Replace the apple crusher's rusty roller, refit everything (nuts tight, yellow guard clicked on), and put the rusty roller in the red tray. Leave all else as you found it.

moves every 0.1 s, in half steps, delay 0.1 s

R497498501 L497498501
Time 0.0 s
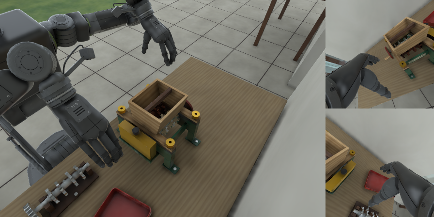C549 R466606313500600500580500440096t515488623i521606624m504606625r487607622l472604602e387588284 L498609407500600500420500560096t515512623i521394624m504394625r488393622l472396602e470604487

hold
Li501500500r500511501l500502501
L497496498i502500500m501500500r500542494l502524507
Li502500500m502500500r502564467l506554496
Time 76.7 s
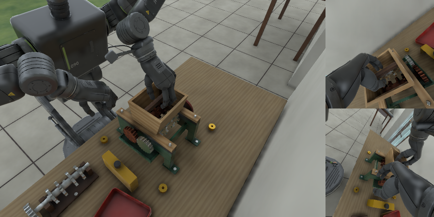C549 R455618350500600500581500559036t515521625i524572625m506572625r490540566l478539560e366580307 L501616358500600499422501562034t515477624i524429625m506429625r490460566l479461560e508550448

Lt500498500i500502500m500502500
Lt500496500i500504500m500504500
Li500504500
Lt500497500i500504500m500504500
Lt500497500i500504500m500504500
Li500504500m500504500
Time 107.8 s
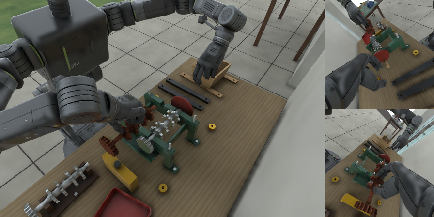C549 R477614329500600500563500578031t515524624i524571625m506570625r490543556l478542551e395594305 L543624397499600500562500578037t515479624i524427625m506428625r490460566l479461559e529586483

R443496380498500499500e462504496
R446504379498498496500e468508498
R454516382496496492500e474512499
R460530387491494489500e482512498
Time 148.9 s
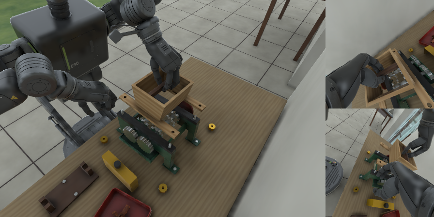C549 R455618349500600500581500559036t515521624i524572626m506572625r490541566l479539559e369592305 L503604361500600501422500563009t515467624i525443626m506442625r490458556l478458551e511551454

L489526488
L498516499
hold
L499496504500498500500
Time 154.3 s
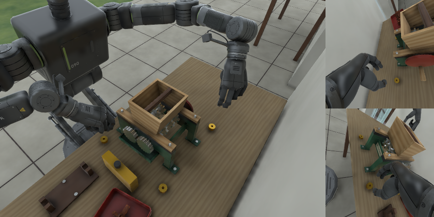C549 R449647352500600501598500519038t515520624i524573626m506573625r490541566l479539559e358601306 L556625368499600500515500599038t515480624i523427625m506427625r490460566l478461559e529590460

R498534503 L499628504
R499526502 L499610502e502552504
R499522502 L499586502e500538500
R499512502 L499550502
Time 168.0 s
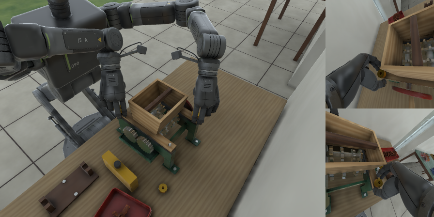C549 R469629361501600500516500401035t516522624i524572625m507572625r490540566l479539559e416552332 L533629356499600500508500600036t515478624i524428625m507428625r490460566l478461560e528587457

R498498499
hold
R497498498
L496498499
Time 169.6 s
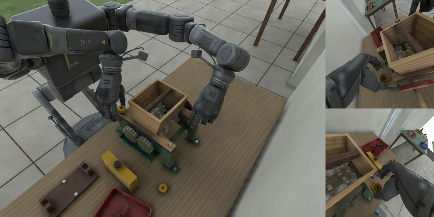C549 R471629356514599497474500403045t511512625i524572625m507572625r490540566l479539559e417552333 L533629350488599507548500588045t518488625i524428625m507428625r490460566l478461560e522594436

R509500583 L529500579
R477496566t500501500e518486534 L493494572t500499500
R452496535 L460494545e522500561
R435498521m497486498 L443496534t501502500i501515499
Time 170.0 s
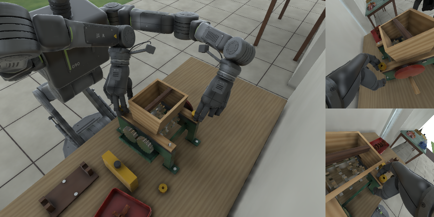C549 R472629366514599495474499403043t515523624i526575625m509587627r490540566l479539559e424550341 L537630360488599506547500588043t515477624i524414626m505425625r490460566l478461560e527596448

R442498490m497481497 L440496503i500519498m501503500
R466498443t500499500i496488499m498485496 L449498454t500501500i499515498m503511499
R511498418i497489499m500498499 L490498418i500502500m501511498
R550504430i499497500m500503501 L532504420i500496501m500503500
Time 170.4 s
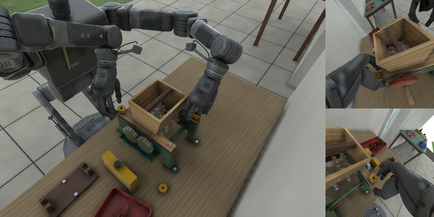C549 R464629361514599496475500403033t515522624i524572625m505567624r490540566l479539559e418549336 L528629357488599506548500588033t515478624i524433624m506428625r490460566l478461560e527595448

R564502480i500501500m501505502 L558504467m500499500
R552502545t508509500 L563502532t491491499e504496512
R520500581t506512500 L539500574t493488499e535500574
R483496575t501503500m500501500 L504494577t498497500
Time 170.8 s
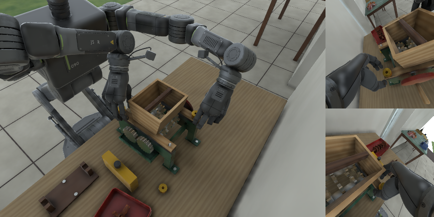C549 R475630360513599497474500403036t515520624i523572625m506572625r490540566l479539559e422553336 L538630354488599508548499588037t515479624i524428625m507428625r490460566l478461560e521595435

R457496546 L465492551t500500501
R438498524t499498500m497489498 L442496536t501502500i501512499
R438498502m497482497 L439496515t501501500i501518499
R459498458i496491499m498483496 L445498470i500517498m503508499
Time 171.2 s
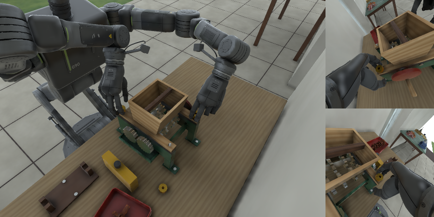C549 R466629366514599496475500403041t515522624i526581626m506574625r490540566l479539559e422550339 L532629361488599507548500588041t515479624i523427625m505419626r490460566l478461560e528595451

R495498425i497488499m500496499e451512448 L477498427i500504499m501511498
R537502424i499495500m500502501 L520502417i500498500m500504499
R561502459i500499500m501504501 L553504446i500495501m499500500
R557500526t506506500i501502500 L560500514t493493499m500499501e493492488
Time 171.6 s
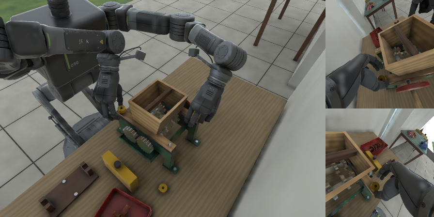C549 R468629356513599497475501403043t508512624i523570625m506570625r490540566l479539559e417552333 L531629351488599508548499588044t524488625i523430625m506429625r490460566l478461560e523595438

R532500574t508512500i501502500m500502500 L548500566t491487499e529498561
R493498582t502505500 L515496582t498496499m500499500
R463494555t500501500 L477494559
R442498529m499491499 L448494538t501501500i501510499
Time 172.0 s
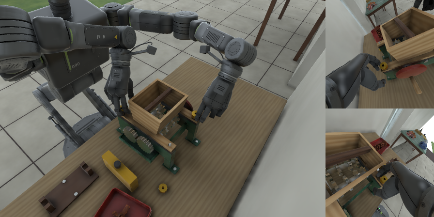C549 R473629366513599496474499403042t516522624i524572625m509587627r490540566l479539559e425551340 L538630359488599506548500588042t514478624i522413626m506428625r490460566l478461560e527595446

R435498511m497483498 L439496526i501518499
R451498472i496493500m498481497e457494467 L441496484i500519498
R483498428i496487499m499492498e442488464 L460498437m503512499
R527498420502502501500i498491499m500501500e465496477 L506500415i500499500m501508499
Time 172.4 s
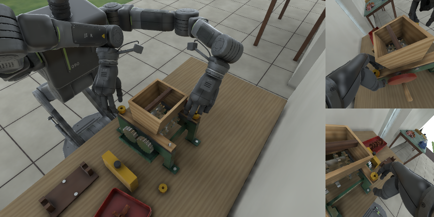C549 R465629362514599496475500403034t515522624i523573626m506568624r490540566l479539559e417549336 L528629357488599507548500588034t514478624i524433624m506427625r490460566l478461560e526595446

R558502442i500498500m501504501e505508496 L546506432i500495501m500502500
R560500507i501502500 L563504492m500499500
R543502565t510512500 L555502554t490489499
R505498585m500501500 L526498580t497493499
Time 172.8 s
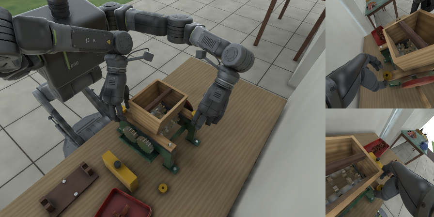C549 R474630357513599497474501403038t514519624i524571625m507572625r490540566l479539559e419550337 L536630351488599508548499588038t516481625i524428625m506429625r490460566l478461560e520594433

R472494563t501502500 L488492569t500498500e534502583
R446498534t499499500 L457492543t501500500
R432498519m497486498 L439494534i502516499
R444498487i498497500m497481497 L439496498i501520498
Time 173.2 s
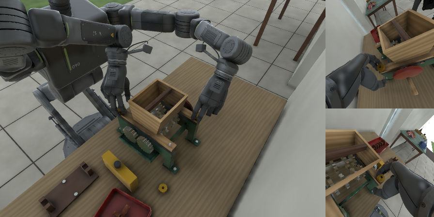C549 R470630366514599496474500403045t516522624i527579626m508584627r490540566l479539559e423548343 L536630360489599506547500589044t515478624i524414626m503424626r490460566l478461560e527595448

R469496438i495488499m498486497 L442498449i499518498
R510498420i497488499m499498500 L489498420i500503500m502510498
R549502434i499497500m500504501e498520477 L535504422i500496501m500502499
R559504470501494503500i501501500m501505501e521512502 L552504458501494498500t499500500
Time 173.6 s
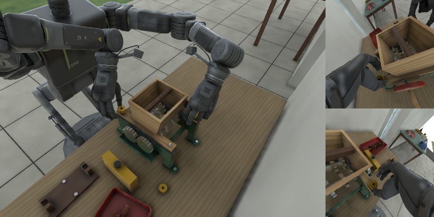C549 R466629357513599497475501403037t511517624i523570625m505568624r490540566l479539559e416549335 L529629353488599508548499588037t521483625i524433625m507429625r490460566l478461560e524595441

R541502493498480506500t509508500 L537502488496480492500t491492499i500496500m500499500
R510500507499470509500t512514500 L506500509496468488500t490486499
R486496522499462512500t505509499 L488496525494462487500t497494499e540486594
R478494529499462512500t501502500 L480490533494462487500t499499500
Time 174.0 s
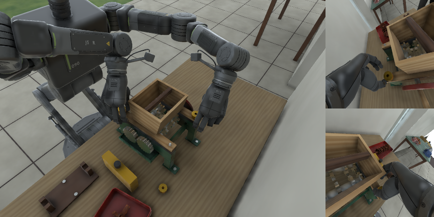C549 R473630355508600499488500401035t517522624i524572625m506572625r490540566l479539559e418550335 L536630350492600505535498594035t514478624i524428625m507428625r490460566l478461560e523594439

R479496527499462512500 L480492533494462487500
R482498524501464513500t492496501 L482496527496464488500t504501501
R488498514502474508500t493499500 L488498514497476493500
Rt497499500 Lt501500500
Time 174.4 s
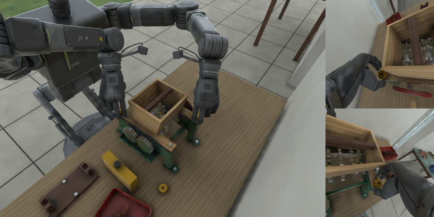C549 R469629361500600500513500401035t516522624i524572625m506572625r490540566l479539559e416550334 L533629356500600501511499599036t515479624i524428625m507428625r490460566l478461560e528590454

Rt500499500 L500500500500498500500
hold
Rt501500500
hold
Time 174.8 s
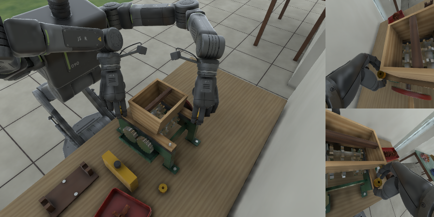C549 R469630361499600500516501401036t515521624i524572625m506572625r490540566l479539559e416550333 L533630356500600501508499600036t515478624i524428625m507428625r490460566l478461560e528589456

L497496501
R496496502 L499496502
hold
L496496502
hold
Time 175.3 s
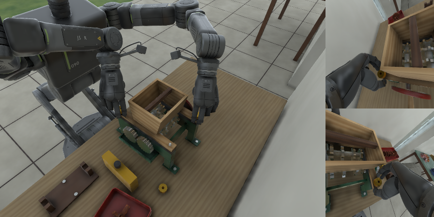C549 R469629361499600500516500401036t515521624i524572625m506572625r490540566l479539559e416550334 L533629356500600501508499600036t515478624i524428625m507428625r490460566l478461560e528589456

L497496501
hold
R500500500498496499500t500506500i500495500m500495500 L498498499t500495500i500505500m500505500
R500502500499488497500t500511500i500490500m500489500 L498500499498500499500t500489500i500510500m500510500
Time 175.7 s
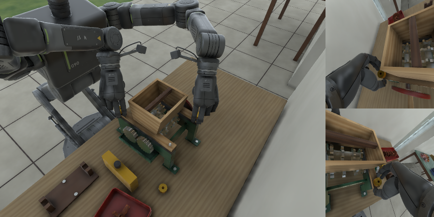C549 R469629361499600500517500401034t515522624i524571625m506571625r490540566l479539559e416550334 L533629356500600501508499600034t515478624i524429625m507429625r490460566l478461560e528589456

R498502499499486497500t500512500i500489500m500488500 L498502499t500489500i500511500m500511500
Rt500511500i500489500m500489500 Lt500489500i500511500m500511500
Rt501507498i499499499m500498498r500500499 Lt500493498i499501499m499501499r500500499
Rt502520492i498494497m499493495r500500497l500500498 Lt502480493i498506497m499506496r500500497l501500498
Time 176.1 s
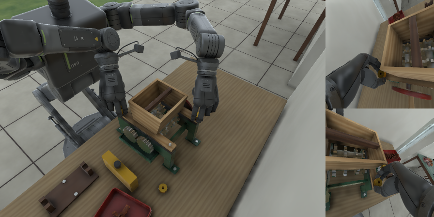C549 R469629361501600500523500403020t515528626i525563626m507564627r490540566l479539559e414550332 L533629356500600500508500600021t515473626i525437626m507437626r490460566l478461560e528590456

R499500502502522501500t503532485i497489494m499487491l501500497 L497500501500522500500t504468486i497511495m499511493e500522486
R498498499500562500500i498487495r500500497 L498498499500560500500t504468486i498513495r500500497l501500497
R498498499500596500500t503531487i497484495m499482493r500500497l501501497e552496545 L499498497500594500500t504468486i498517494m499515493r500500497
R497498498500610500500r500500497 L497498498500608500500t502469487i498518494m500515494r500500497l500500498
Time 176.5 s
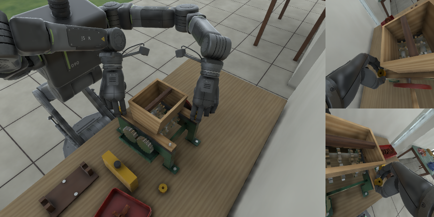C549 R470630361501600500498500400018t513531623i524563624m506566625r490540563l479539557e418550335 L533630356500600500532499595018t517469624i524435625m506437624r490460563l479461557e528593454

R496496499500602500500t508530487i497486495r500500497l500500498 L494498498499604502500t500470487m500514494r500500497l500500498
R493498500499588502500t510531487r500500497l500500498e532504528 L493498500500590500500t498470487i497519494m500513495r500500497l500500498
R492498502501574503500e520484542 L494498501500574500500
R492496502500552500500t513531487r500501498l500501498e509478540 L493496503500550500500m499511495r500499498l500499498
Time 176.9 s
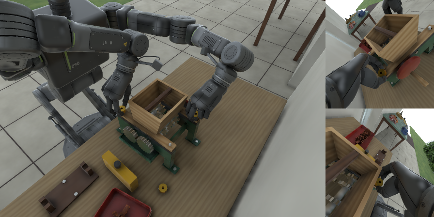C549 R470630360500600499434499425016t508532623i524561624m505564625r491540559l479540553e427550344 L533630355500600500585500552017t521469624i524434625m506440624r490460559l479460554e519595431

L493496503500524500500
Rt515531487r499501498l500501498 Lt494469487i497520493r500499498l500499498
hold
Rt516531486m500482492r499501499l500501499 Lt493470487m501510495r499499499l500499498
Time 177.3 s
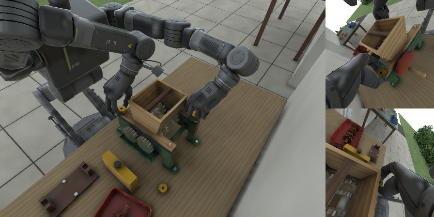C549 R470630360501600499426500433016t508532623i525561624m505564625r490541557l478541551e427548347 L533630355499600500590501543016t521468624i524434626m504440624r491459557l478459552e516594426

hold
Rt517532486r500502499 L493498503t492470487r499498499
R493496503502502501500 L491498503
Lt491470487
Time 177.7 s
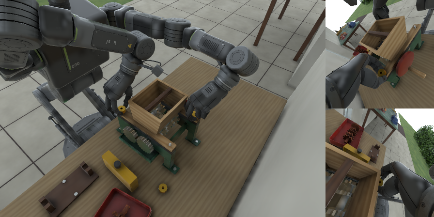C549 R470630361501600499426500433016t509532623i525561624m504564625r490542556l478542551e427548347 L533630355500600500590501543017t521469624i523435625m505440624r490458556l478458551e516594426

Rt517532486i496486495m501483492 L491496503500502500500
Lt490470486i498519493
hold
hold
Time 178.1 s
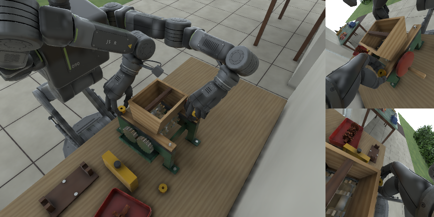C549 R470630361500600499426500433016t510531623i525561625m505564625r490543556l478542551e427548347 L533630355500600500590500543017t518469624i524435625m505440624r490457556l478458551e517594427

R493498503500488500500t511520494i497491497m500489496 L493498503500490500500t495481493i498511496m501506497
R493498503500476500500t502504499i499498499m500498499 L493496503500478500500t501496500i499501500m500501500e519502532
R493496503500470500500t499499500i500501500m500501500 L493496503500472500500t502500500i499498500m500499500
R494498501502468501500t499499500i500501500m500502500 L493498503500470500500t502501500i499498500m500499500
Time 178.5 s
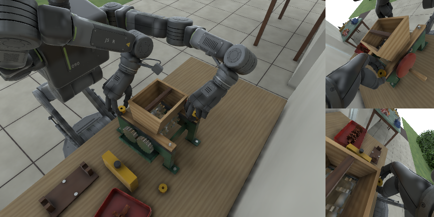C549 R470630361500600499433499426018t511530624i525562625m505565625r490543556l478542551e426547347 L533630355500600500586500552020t516471625i524435625m505439624r490457556l478458551e519594430

R494498501502468501500t499499500i500502500m500502500 L493498503500470500500t502500499i500497500m500498499
R496498499500464500500t499499500i500502500m500503500 L496498502500466500500t502500499i500497500m500498500
R497498501501444498500t501493500i499508500m500507500r500498502l500499502 L497498501500446500500t501505499i500493500m500491500r500501502l500501502
R497498501501422498500t503491500i499509500r500499504l501498503e466490479 L497498501500424500500t500506500i500495500m501490501r500501504l500501503e530494578
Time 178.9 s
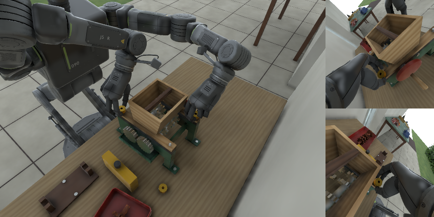C549 R469630361500600499451499413024t511527624i525565625m505568625r490543556l478542551e424546346 L532630356500600500572500569026t517474624i524432625m505437624r490457556l478458551e523595438

R497498501500408500500t504493500i499506500m501503500r500497505l501498506 L497498501498410499500t498506500i500497500m501493501r501503505l501503504
R497496501500410500500t503498500r500499506l500500504 L497496501498412499500t498502501m501497501r500501506l501501505
R498498499500440500500m501500500r500500504l500500503 L497496501497442501500r500500504
Rr500500504l500500502 L497498501499474502500r500499503l500500503
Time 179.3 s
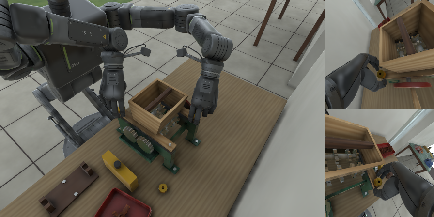C549 R469629361500600500510500401037t514520624i524573625m506572625r490540563l478540557e415545339 L532630356500600500521500598038t516480625i524428625m506428625r490460563l479461557e528592455

Rr500500502 Lt499499500r500500502
Rr500500502l500500501 Lr500500502l500500502
Rl500500501 L499496502
Rr500500501 Lr500500501
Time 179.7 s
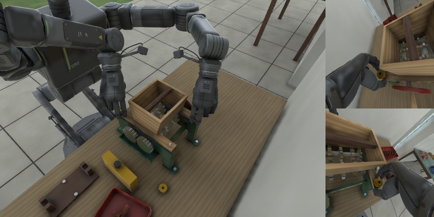C549 R469630361500600500512500401037t514521624i524573625m506572625r490540565l478540558e415545338 L532630356500600500519500598037t515479625i524428625m506428625r490459565l478461559e528592455

hold
Rl501499501 L501496498
R497498501
hold
